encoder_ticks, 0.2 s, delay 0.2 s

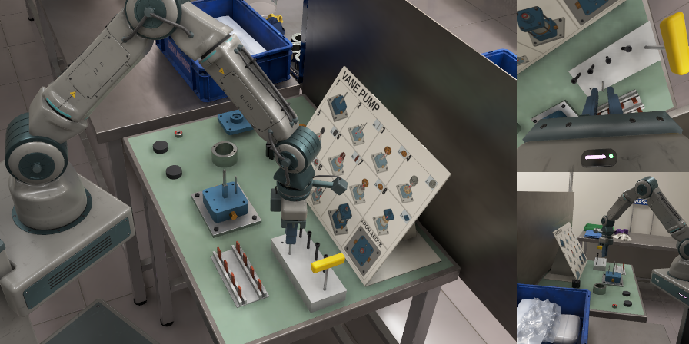R joints 36 39 -31 103 27 46 -28, 326 -436 93, 0 1 -100, -79 -62 0, 17. Torso joints 509. Base. Camera -439 -953 1047, 60 47 -65, 63 -78 1
2455,2489,1696,3218,2352,2574,1725,17,509,0,0,2048

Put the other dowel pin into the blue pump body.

2463,2506,1709,3226,2366,2544,1715,17,509,0,0,2048
